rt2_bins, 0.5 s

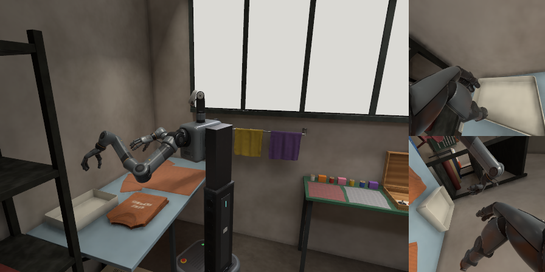R 513 207 1137, 53 43 -73, -17 90 41, 96, tips 17 -13 122, 29 106 123, 6 107 125, -18 107 121. L 454 582 1127, 1 1 -100, -57 -82 -1, 50, tips 17 -14 123, 27 -80 125, 6 -80 124, -16 -80 121. Base. Camera -957 1142 1680, 63 -74 -26, -76 -65 -1

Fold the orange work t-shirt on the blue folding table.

0 93 114 82 65 207 107 0 128 128 128 128 128 128 128 128 128 128 128 128 128 128 128 128 128 128 123 128 128 128 128 128 128 128 128 128 128 128 128 128 128 128
